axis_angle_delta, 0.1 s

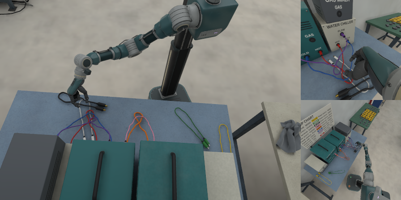R 227 -742 155, 54 17 -82, 31 -95 1, 20, tips 15 22 124, 15 71 125, 6 43 74, -10 40 66, -21 39 60. Base. Camera 788 -620 1108, -44 22 -87, 31 95 8

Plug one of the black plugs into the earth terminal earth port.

position: -1.8 0.6 -0.8; rotation: 0.02 0.05 1.00 9.0; thumb: 0.0 0.0 0.0; index: 0.0 0.0 0.0; middle: 0.0 0.0 -0.1; ring: 0.0 0.0 -0.1; little: 0.0 0.0 0.0
